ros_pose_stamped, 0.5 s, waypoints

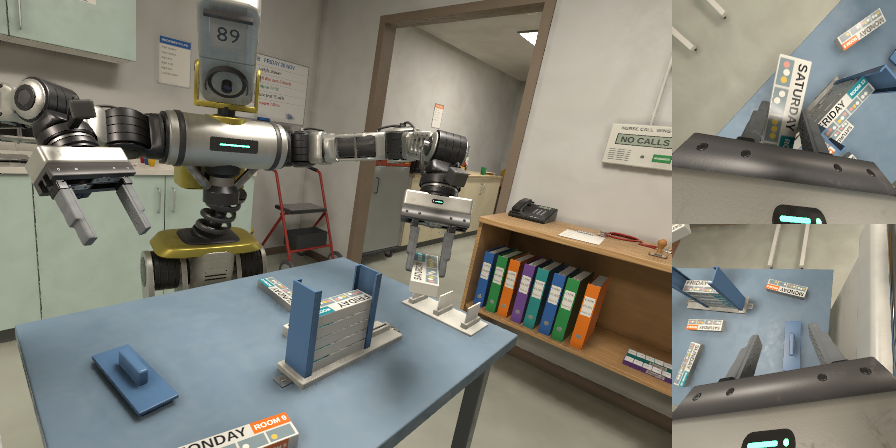R 431 -279 1067, 62 33 -72, 47 -88 0, 66. L 616 145 1035, 27 -32 -91, -76 -65 0, 41. Base. Camera 989 -334 1232, -77 59 -24, 57 81 13
right_pose: {position: {x: 0.4305, y: -0.2793, z: 1.0674}, orientation: {x: -0.899, y: -0.225, z: -0.365, w: 0.090}}
right_gripper: {position: 0.0659}
left_pose: {position: {x: 0.6159, y: 0.1445, z: 1.0347}, orientation: {x: 0.886, y: -0.411, z: 0.196, w: 0.089}}
left_gripper: {position: 0.0409}
base: {forward: 0.0000, left: 0.0000, turn_left: 0.000}

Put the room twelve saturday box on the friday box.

right_pose: {position: {x: 0.4304, y: -0.2794, z: 1.0674}, orientation: {x: -0.899, y: -0.225, z: -0.365, w: 0.089}}
left_pose: {position: {x: 0.6010, y: 0.1145, z: 1.0429}, orientation: {x: 0.970, y: -0.113, z: 0.213, w: 0.025}}
left_gripper: {position: 0.0339}
